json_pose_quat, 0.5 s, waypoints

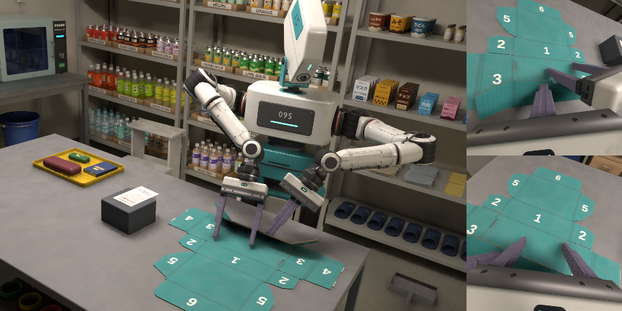R 599 -8 19, 57 5 -82, 8 -100 0, 95. L 546 89 40, 42 -42 -80, -13 -90 41, 0. Base. Camera 1672 304 718, -89 -28 -37, -34 94 9
{"right": {"position": [0.599, -0.008, 0.019], "rotation": [0.012, -0.953, -0.038, -0.299], "gripper": 0.095}, "left": {"position": [0.546, 0.089, 0.040], "rotation": [0.219, 0.949, -0.014, 0.226], "gripper": 0.000}, "base": [0.000, 0.000, 0.000]}

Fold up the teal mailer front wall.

{"right": {"position": [0.596, -0.006, 0.005], "rotation": [0.016, -0.958, -0.049, -0.283]}, "left": {"position": [0.547, 0.100, 0.055], "rotation": [0.216, 0.951, -0.012, 0.221]}}
